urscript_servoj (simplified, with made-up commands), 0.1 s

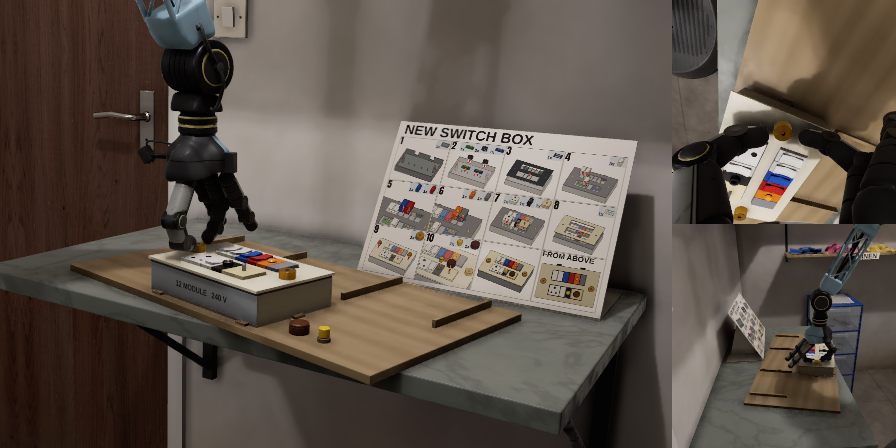R joints 26 38 9 113 -10 27 -18, 637 -193 76, 3 0 -100, 99 14 3, 36, tips 0 -31 157, 30 124 157, 0 28 160, -30 123 158. Torso joints 529. Camera -355 -970 374, 86 46 -20, 48 -88 4
servoj([0.4486, 0.6681, 0.1495, 1.9774, -0.1774, 0.4788, -0.3121])
rq_move(195)
set_thumb([0.000, -0.031, 0.157])
set_index([0.030, 0.124, 0.157])
set_middle([0.000, 0.028, 0.160])
set_ring([-0.030, 0.123, 0.158])
set_torso([0.529])

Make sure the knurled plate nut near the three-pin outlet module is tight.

servoj([0.4445, 0.6775, 0.1457, 1.9791, -0.1797, 0.4670, -0.3097])
rq_move(196)
set_thumb([0.000, -0.031, 0.158])
set_index([0.030, 0.124, 0.158])
set_middle([0.000, 0.029, 0.159])
set_ring([-0.030, 0.124, 0.157])
